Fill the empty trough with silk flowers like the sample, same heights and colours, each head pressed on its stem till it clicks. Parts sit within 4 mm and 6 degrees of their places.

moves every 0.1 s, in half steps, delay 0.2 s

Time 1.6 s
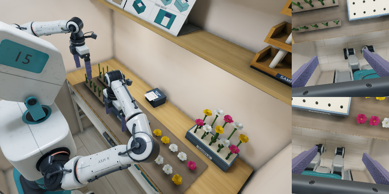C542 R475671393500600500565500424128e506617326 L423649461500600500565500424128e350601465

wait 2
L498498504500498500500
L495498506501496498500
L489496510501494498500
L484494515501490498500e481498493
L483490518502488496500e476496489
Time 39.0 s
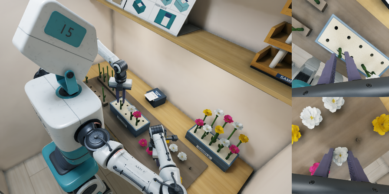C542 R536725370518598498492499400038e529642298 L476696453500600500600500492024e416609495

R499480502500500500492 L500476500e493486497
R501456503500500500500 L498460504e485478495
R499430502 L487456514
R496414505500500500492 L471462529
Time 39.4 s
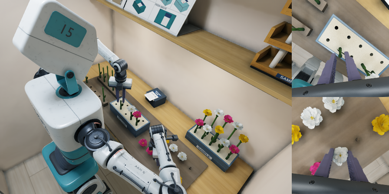C542 R536724370517598498492500400037e529642298 L475695453500600500600500492024e415608494

R485418522500500500492e512472521 L450476550
R471432544e531462547 L432490570
R458440562500500500492e540454574 L424498577
R451444572e541448592 L423498579
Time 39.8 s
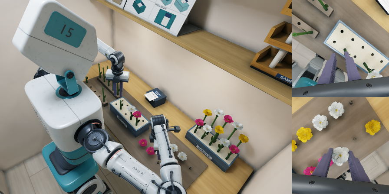C542 R535706372517598499492500400043e529639298 L469686460500600500600500492024e405606497

R450444574499500502492e534444602 L423498579
R447446575499500502500e524442604 L422500578
R447446575e513442601 L422506578
R449446576e502446600 L422512578
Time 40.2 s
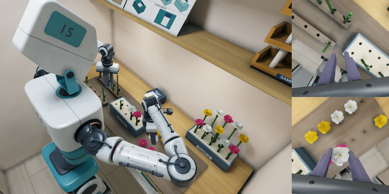C542 R525693387517598498492500400045e538627317 L452685477501600500600499492024e382611503

R448454579e495454601 L422516576
R444464582e487458604 L424518577
R442480586e480464605 L424522577
R442492587 L424522577
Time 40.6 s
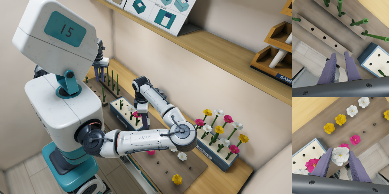C542 R513682404517598498492499400045e539615341 L435687494501600500600499492024e360621503

R439500588 L424522577
R439502588 L425522575
R442504587 L427522576
R442508587 L430522573
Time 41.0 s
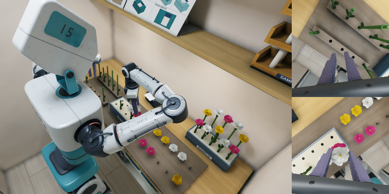C542 R501679421517598498492499400045e533609365 L420692509501600499600499492024e344633498

R442514587e444502587 L442518557
R446518583e442504577 L462512540
R458518562 L482506520
R473516543
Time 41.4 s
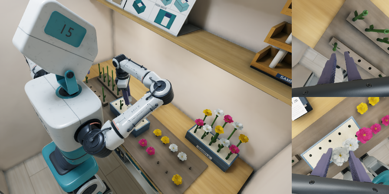C542 R488680441517599497492499400045e522609386 L404697525500600499600500492024e337640493

R490508522
R497502505
hold
hold
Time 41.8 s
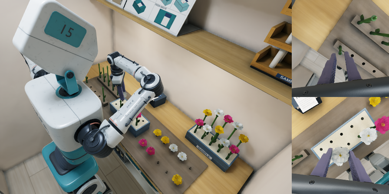C542 R480684453517598498492499400045e514611396 L401698529500600500600500492024e336641493

R487510500 L501510503
R475520502 L501522503
R481524502 L500530500
R493520501 L500530500500500500492
